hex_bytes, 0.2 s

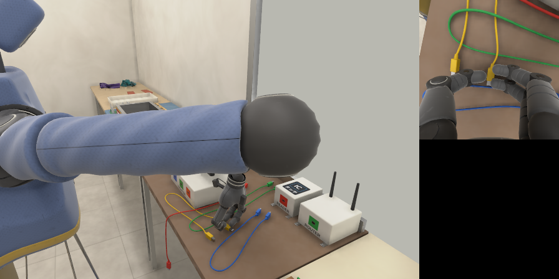R 55 641 786, -16 99 6, 65 6 76, 9, tips 0 -17 158, 15 15 160, -15 14 159. Base. Camera 658, 0 37 93, 100 0 0

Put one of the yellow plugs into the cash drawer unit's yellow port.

8057F581271374F78AED08008008008008008008008107FA800800800
